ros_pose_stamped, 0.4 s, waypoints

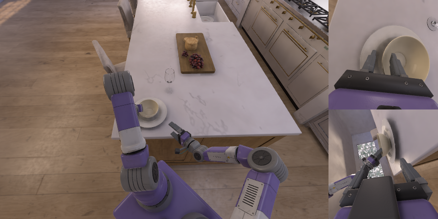R 336 276 1028, 9 97 -21, -2 -21 -98, 94. L 307 573 985, 46 35 -82, 74 -66 13, 40. Camera 22 49 1816, 41 38 -83, 69 -73 0
right_pose: {position: {x: 0.3355, y: 0.2764, z: 1.0285}, orientation: {x: -0.778, y: 0.033, z: -0.029, w: 0.627}}
right_gripper: {position: 0.0939}
left_pose: {position: {x: 0.3068, y: 0.5730, z: 0.9846}, orientation: {x: -0.862, y: -0.407, z: -0.295, w: 0.062}}
left_gripper: {position: 0.0403}

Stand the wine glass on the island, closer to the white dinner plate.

right_pose: {position: {x: 0.3357, y: 0.2768, z: 1.0283}, orientation: {x: -0.778, y: 0.033, z: -0.029, w: 0.627}}
left_pose: {position: {x: 0.2880, y: 0.5566, z: 1.0246}, orientation: {x: -0.863, y: -0.406, z: -0.295, w: 0.061}}
